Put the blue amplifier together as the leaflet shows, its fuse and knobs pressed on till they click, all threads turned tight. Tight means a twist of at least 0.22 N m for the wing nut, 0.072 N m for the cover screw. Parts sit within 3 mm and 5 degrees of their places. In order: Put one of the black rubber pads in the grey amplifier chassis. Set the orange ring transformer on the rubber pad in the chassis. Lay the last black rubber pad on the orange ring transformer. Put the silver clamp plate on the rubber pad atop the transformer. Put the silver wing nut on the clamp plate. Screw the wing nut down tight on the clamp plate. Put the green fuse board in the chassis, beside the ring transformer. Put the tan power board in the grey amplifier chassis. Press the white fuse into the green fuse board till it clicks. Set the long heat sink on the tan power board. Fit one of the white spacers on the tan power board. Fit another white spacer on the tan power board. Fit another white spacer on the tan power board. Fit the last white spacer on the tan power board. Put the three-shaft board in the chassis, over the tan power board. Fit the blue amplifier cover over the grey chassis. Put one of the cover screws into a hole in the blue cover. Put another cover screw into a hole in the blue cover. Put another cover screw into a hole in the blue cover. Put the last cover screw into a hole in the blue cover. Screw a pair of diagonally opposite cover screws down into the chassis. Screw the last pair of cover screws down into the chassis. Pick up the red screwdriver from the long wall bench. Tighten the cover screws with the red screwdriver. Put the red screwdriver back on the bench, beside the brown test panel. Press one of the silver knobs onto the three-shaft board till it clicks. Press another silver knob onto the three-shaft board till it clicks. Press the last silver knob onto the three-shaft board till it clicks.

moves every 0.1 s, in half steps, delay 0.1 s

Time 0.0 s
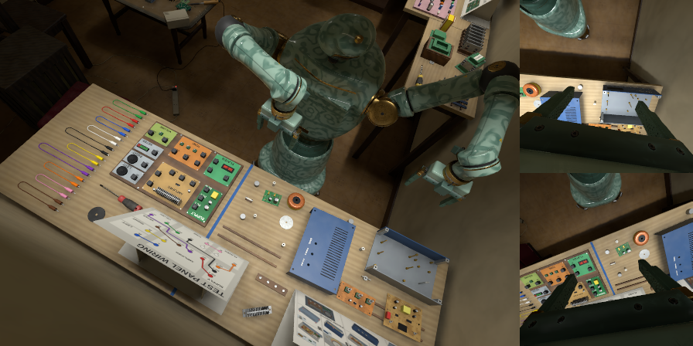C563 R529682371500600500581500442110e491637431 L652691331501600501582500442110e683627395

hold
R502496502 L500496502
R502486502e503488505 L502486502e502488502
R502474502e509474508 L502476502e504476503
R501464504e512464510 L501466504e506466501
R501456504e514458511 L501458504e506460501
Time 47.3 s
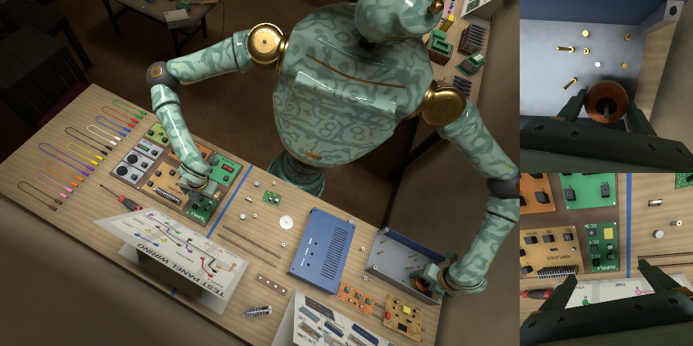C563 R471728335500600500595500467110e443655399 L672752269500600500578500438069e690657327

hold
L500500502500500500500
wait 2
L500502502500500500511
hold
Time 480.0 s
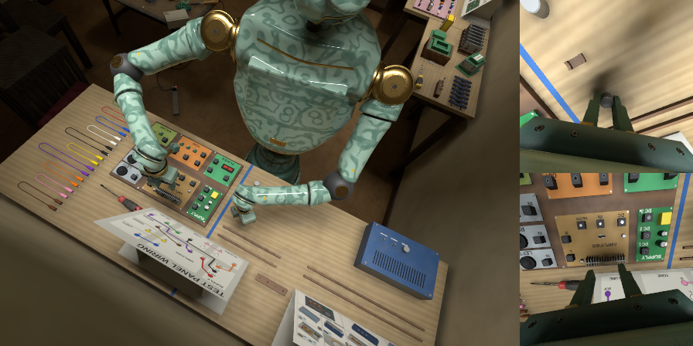C563 R439727345499600500595501469041e414661411 L508756327500600500539500408021e579686333

L500466500
L500444500
L504422499
L512408500
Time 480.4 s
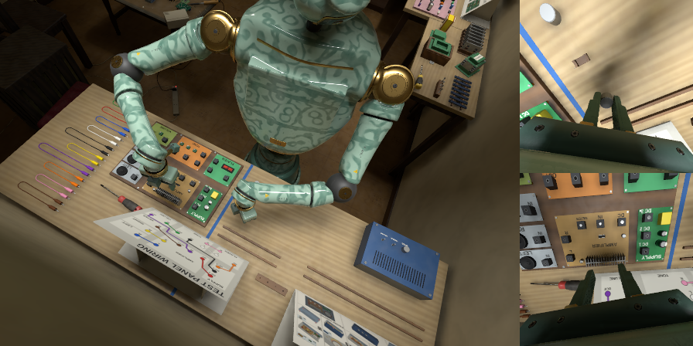C563 R439727345499600500595501469041e414661411 L509745327500600499539499408021e581684329

L531410495
L561426490
L584452484
L599476480
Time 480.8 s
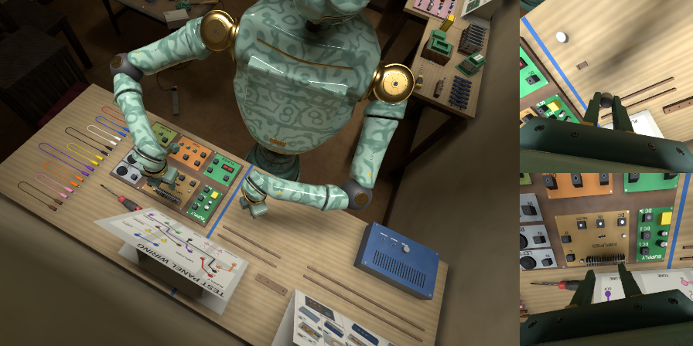C563 R439727345500600500595500469041e414661411 L520729325499600499539499408021e592678321

L605492479500500498500e601494493
L607498480e605496504
L607500480
L607500480
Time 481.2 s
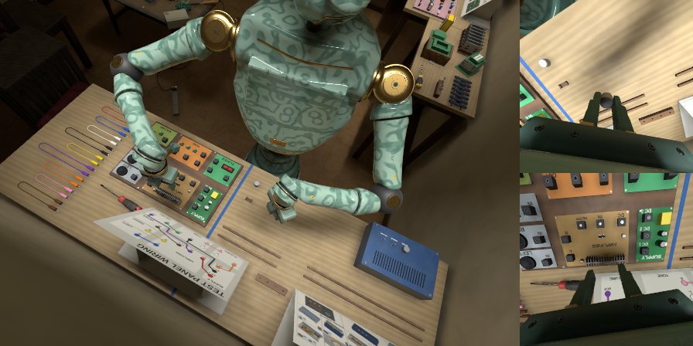C563 R439727345500600500595500469041e414661411 L542728320500600499539499408021e615676321

L607502480
L607500480
L607500482
L607500482
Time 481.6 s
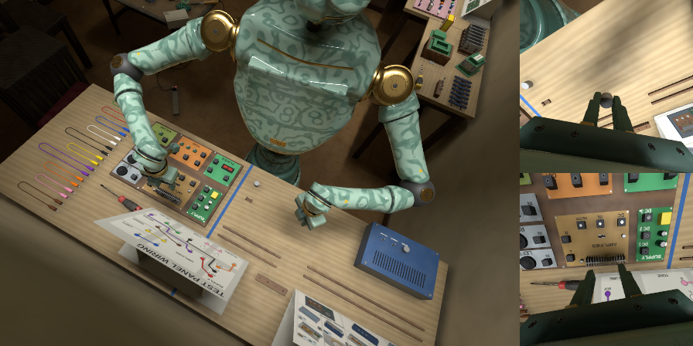C563 R439727345500600500595500469041e414661411 L565728316500600499539499408021e637670326

L605500479
L605498479
L605498479
L605500479
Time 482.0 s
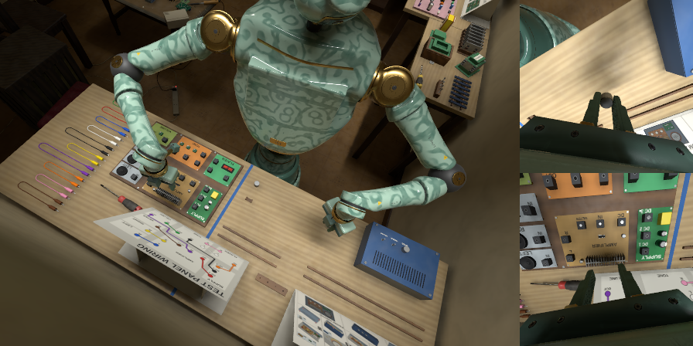C563 R439727345500600500595500469041e414661411 L587728312500600500539500408021e655660335

L605500479
L605498479
L603498479
L605498481
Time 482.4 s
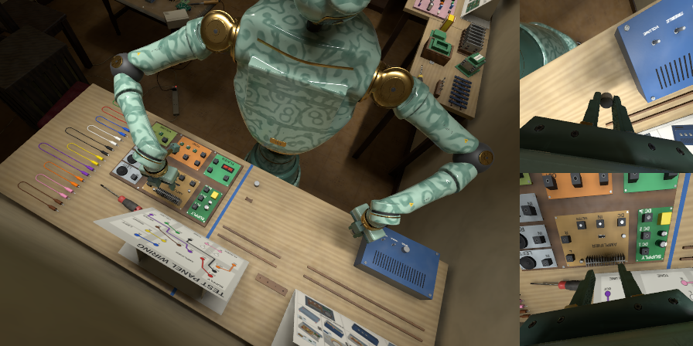C563 R439727345499600500595501469041e414661411 L610728307500600500539500408021e666648345

L605498479498500500500
L605498479
L601500481
L592502483
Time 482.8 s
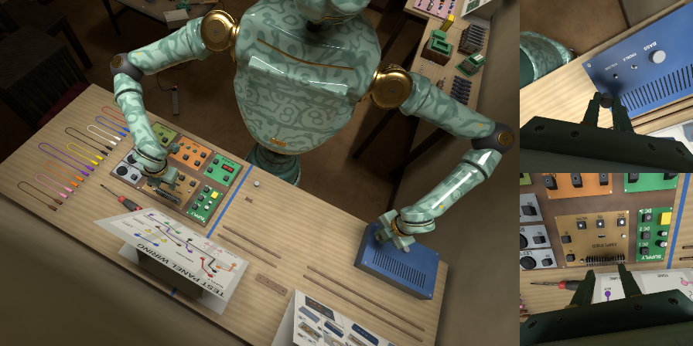C563 R439727345499600500595501469041e414661411 L632728303500600500539500408021e672636352

L573508486
L552516491
L531514495
L513506498
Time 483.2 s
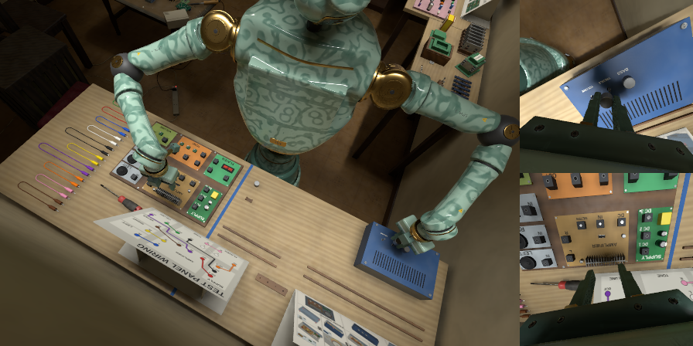C563 R439727345499600500595501469041e414661411 L644731301500600500539500408021e672634353

hold
hold
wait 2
L500506498
L502512498502500500500
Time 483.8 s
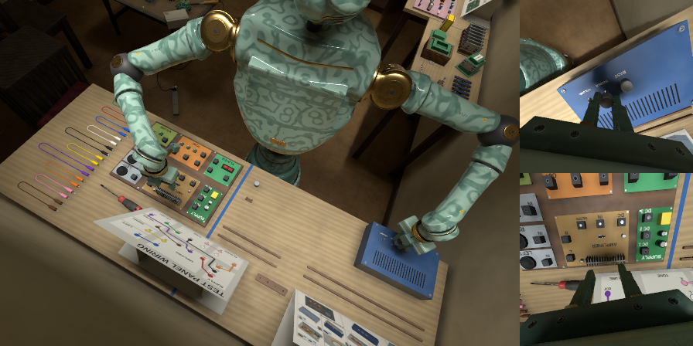C563 R439727345499600500595501469041e414661411 L645731301500600500539499408021e672635353

L502512498
L500510500
L500508500
L500506502
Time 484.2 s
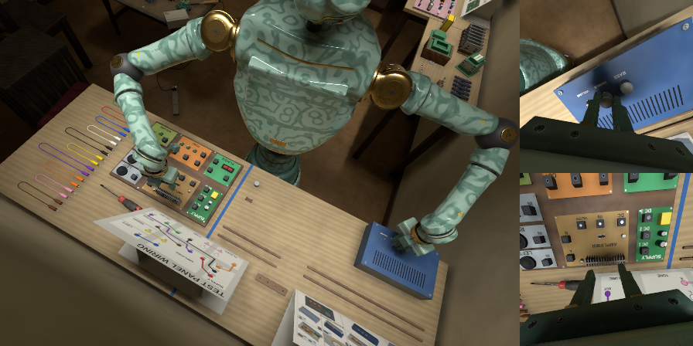C563 R439727345499600500595501469041e414661411 L645734300500600501539500408021e672637352

L500506502
L500506500
L500506500
L500504502
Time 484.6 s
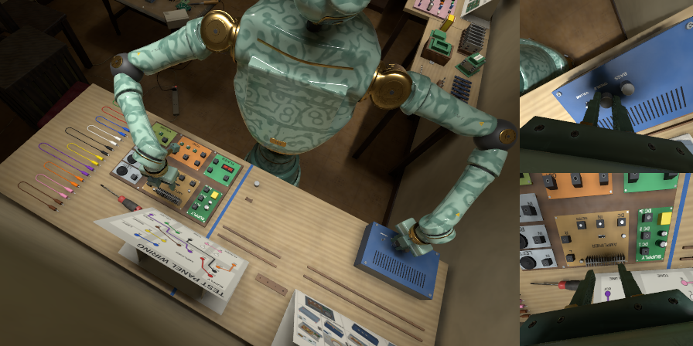C563 R439727345499600500595501469041e414661411 L645735300500600501539500408021e672637352

L502502502
hold
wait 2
L500502500
L500506500
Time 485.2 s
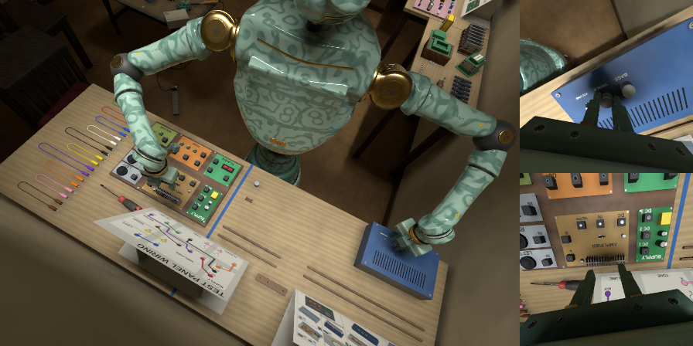C563 R439727345499600500595501469041e414661411 L645736300500600501539500408021e672638352

L500510500
L500510500
L500508500
L500510500
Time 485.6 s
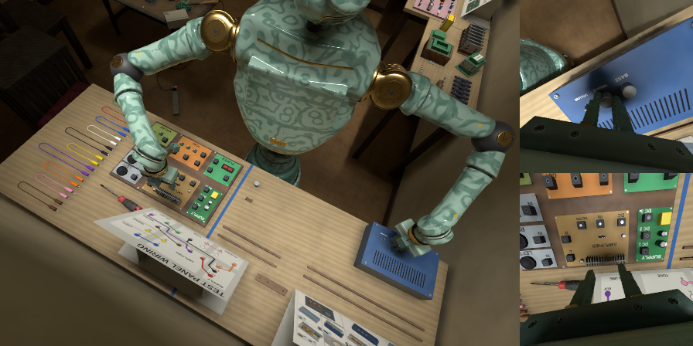C563 R439727345499600500595501469041e414661411 L645737300500600500539500408021e671639351

L500514500
L500518500
hold
hold
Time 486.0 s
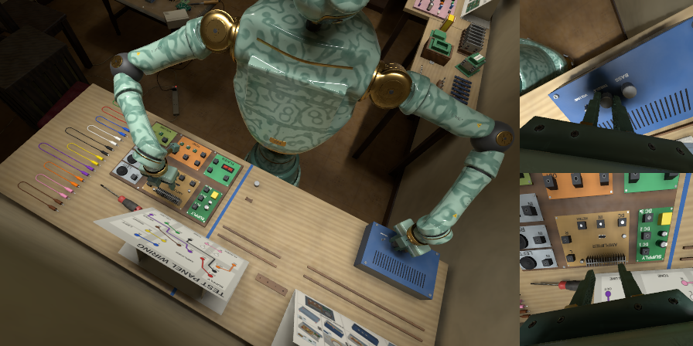C563 R439727345500600500595500469041e414661411 L645738300500600500539500408021e671639351

hold
L502506500
L502498500
L502494500
L500492500
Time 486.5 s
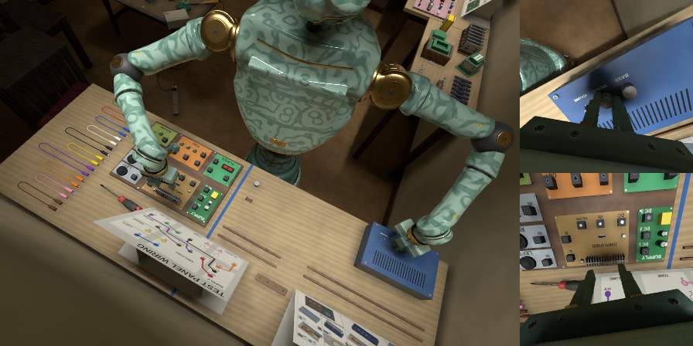C563 R439727345499600500595501469041e414661411 L645737300500600501539501408021e671639351

hold
hold
L500494500500498500513
hold
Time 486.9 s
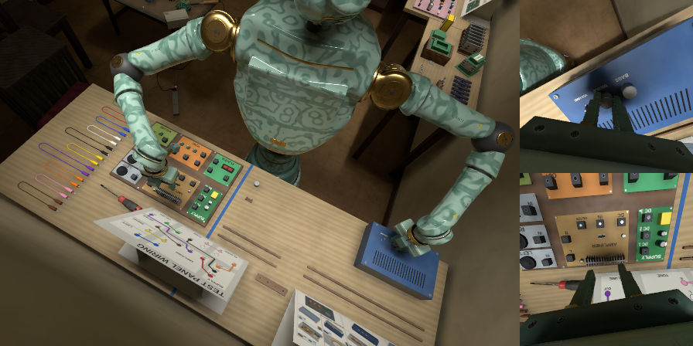C563 R439727345499600500595501469041e414661411 L645737300500600501539500408023e671639351

L502494500500500500500
hold
hold
L500500502
L498492502
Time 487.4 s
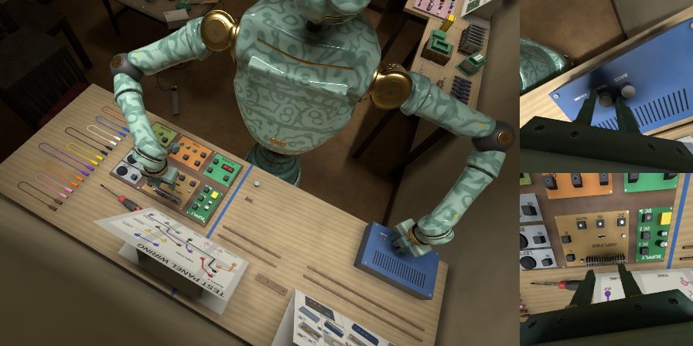C563 R439727345499600500595501469041e414661411 L645737300500600501539500408034e671638352

L495470503
L485454507
L454456522
L425468538
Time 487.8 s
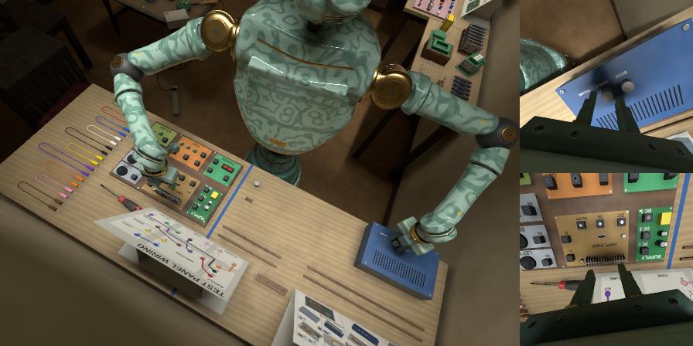C563 R439727345499600500595501469041e414661411 L642730301501600500539500408034e672634353

L409486545
L405498547
L404502549
L404502549
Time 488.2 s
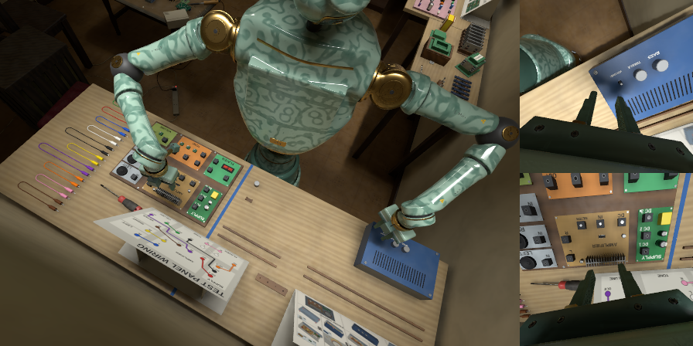C563 R439727345499600500595501469041e414661411 L623727311501600500539500408034e671638351

L404502549
L402502548502500500500
L402502548
L404504549
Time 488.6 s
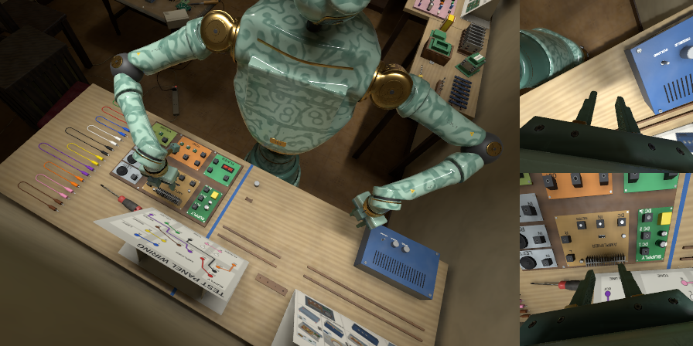C563 R439727345499600500595501469041e414661411 L602728321501600500539500408034e665652345

L404504549
L404502549
L404502549
L404502549
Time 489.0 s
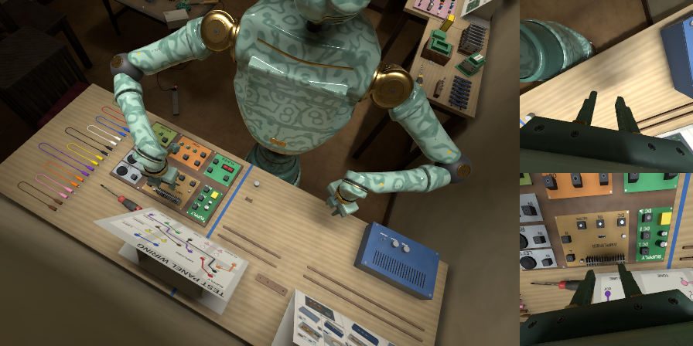C563 R439727345499600500595501469041e414661411 L582728331500600500539500408034e651669337

L404502549
L404502549
L404502549
L404500549
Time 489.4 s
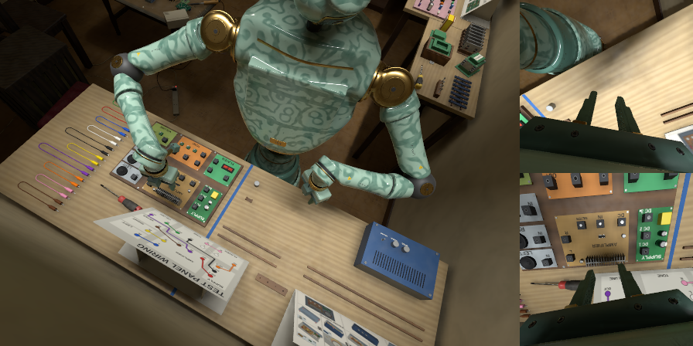C563 R439727345499600500595501469041e414661411 L561729342500600500539500408034e629681330

L404500549
L404502549
L405504547
L407510547e396522517
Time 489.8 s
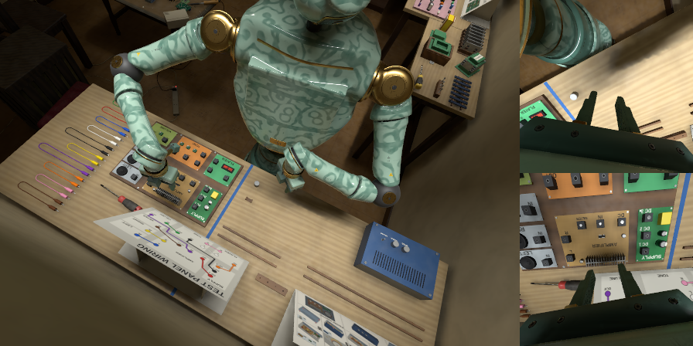C563 R439727345499600500595501469041e414661411 L540730352501600500539500408034e604686328

L416532542e417532536
L431554537e443538551
L457572523e475538553
L482576511e500534545
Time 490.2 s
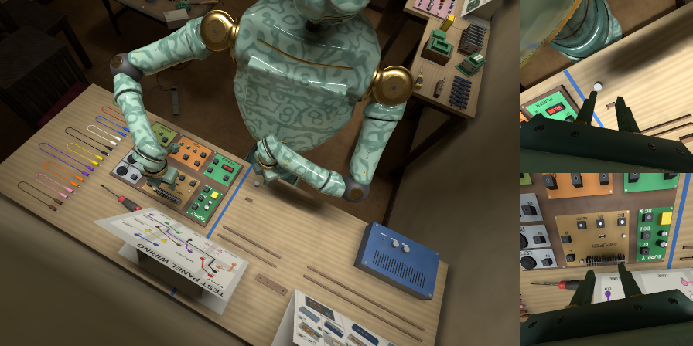C563 R439727345499600500595501469041e414661411 L523738360501600500539500408034e590693337

L495566503
L502546500
L504524499
hold
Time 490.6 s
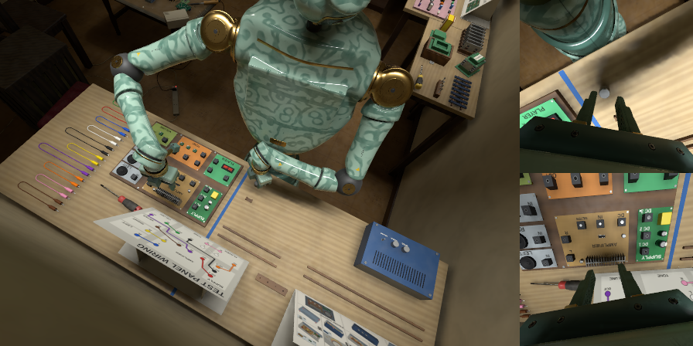C563 R439727345499600500595501469041e414661411 L522750361501600500539500408034e592696341

hold
hold
L497514506
L494528509
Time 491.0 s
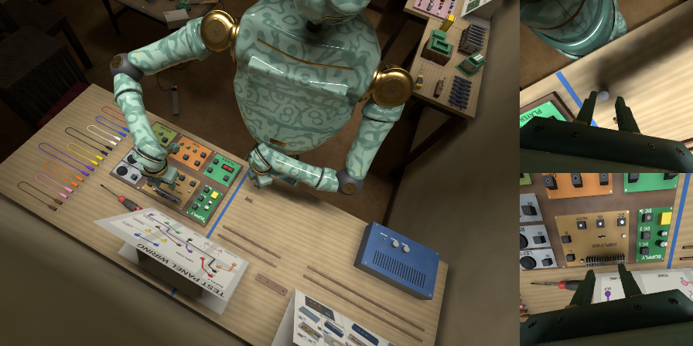C563 R439727345499600500595501469041e414661411 L522751361500600500539500408034e592696342

L495528507
L500520502498500502500
hold
L502502500500500500500
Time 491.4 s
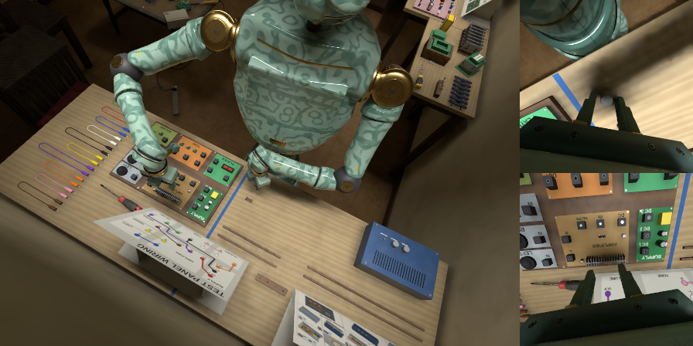C563 R439727345499600500595501469041e414661411 L521756362500600500539500408034e591697344

L500500500
hold
L500500500500500500466
hold
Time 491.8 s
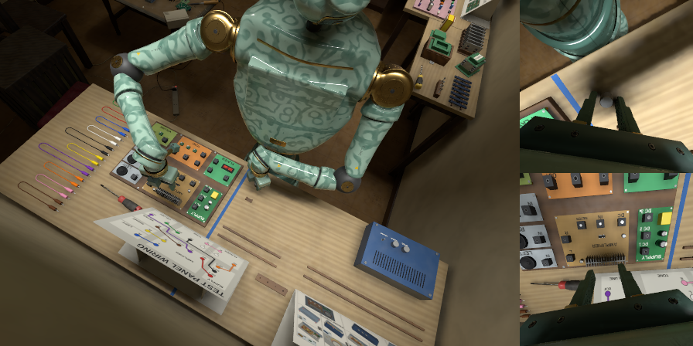C563 R439727345499600500595501469041e414661411 L521756362500600500539500408034e591697344

hold
hold
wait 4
L500496500
L500488500
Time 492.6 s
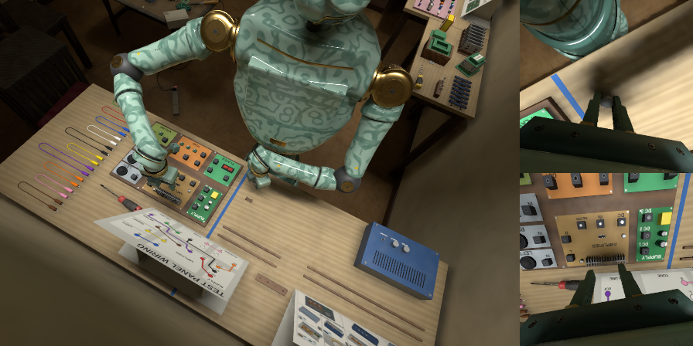C563 R439727345499600500595501469041e414661411 L521756362500600500539500408021e591697344

L500476500
L502456500
L502434500
L507414497
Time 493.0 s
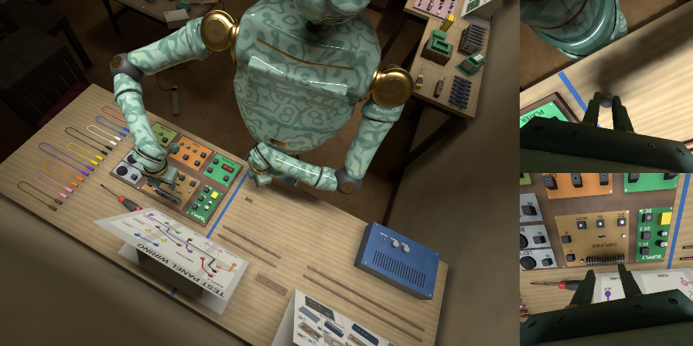C563 R439727345499600500595501469041e414661411 L521747362499600500539500408021e591696341

L515406493
L542418481
L566438469
L586464458e581472465
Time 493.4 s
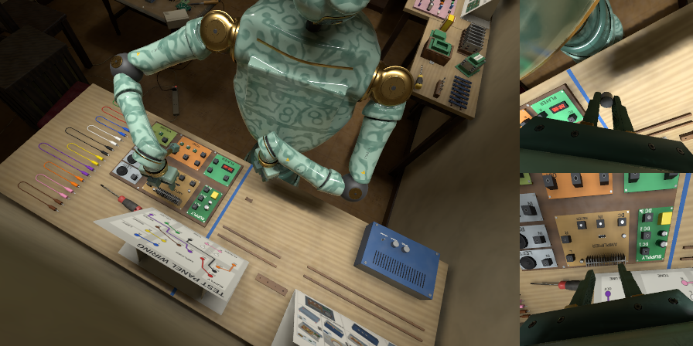C563 R439727345500600500595500469041e414661411 L530730358499600499539500408021e596689331

L593486453e602482485
L597498454e612484499
L598500452
L598500452
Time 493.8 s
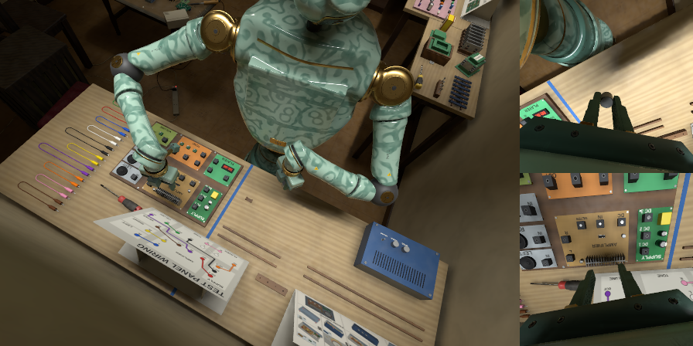C563 R439727345500600500595500469041e414661411 L550728348500600500539500408021e619685330

L598500452
L597500454
L595500453498500500500
L595500453
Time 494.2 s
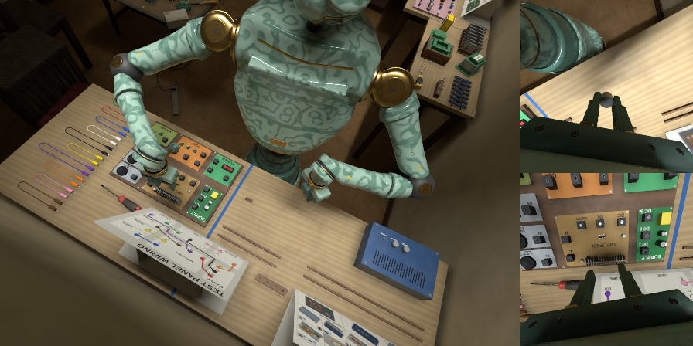C563 R439727345500600500595500469041e414661411 L570728337500600500539500408021e643675335

L596500451
L596500451
L596500451
L596498451
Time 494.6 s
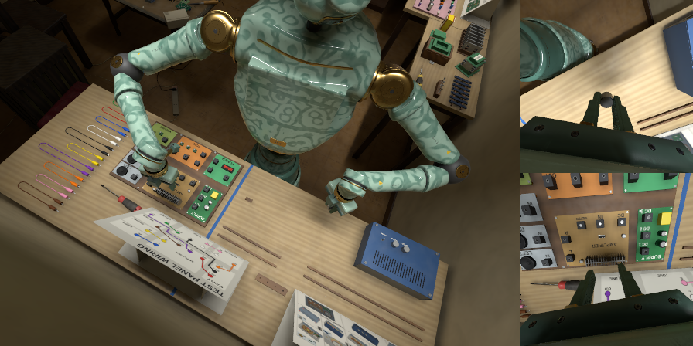C563 R439727345499600500595500469041e414661411 L591728327500600500539500408021e660659342

L596498451
L596498451
L596498451
L595498453
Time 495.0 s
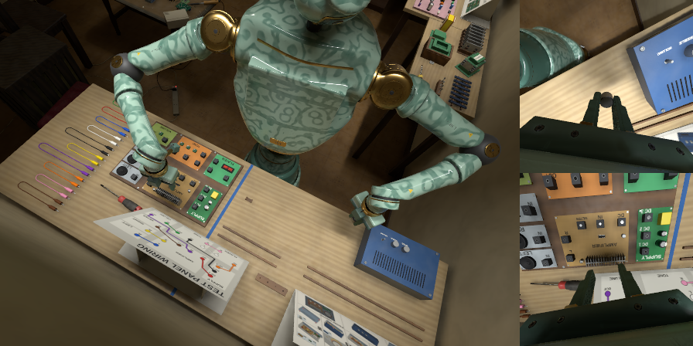C563 R439727345499600500595501469041e414661411 L611728317500600500539500408021e669644349

L593500453498500500500
L587502456
L577504463
L560510472
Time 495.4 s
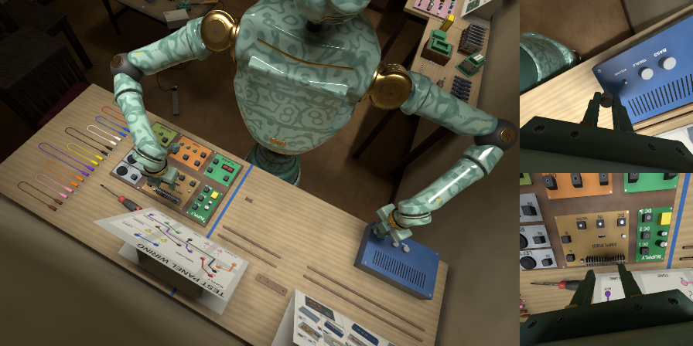C563 R439727345499600500595501469041e414661411 L630729307500600500539500408021e672635352

L540514480
L520510491
hold
hold
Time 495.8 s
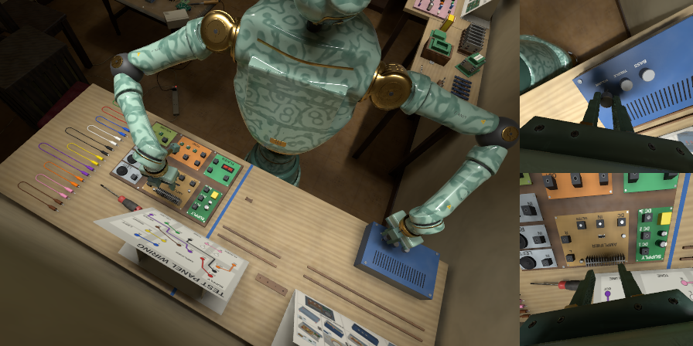C563 R439727345499600500595501469041e414661411 L635731305500600500539500408021e672635353

hold
L500506500502500500500
L502510500
L500510500
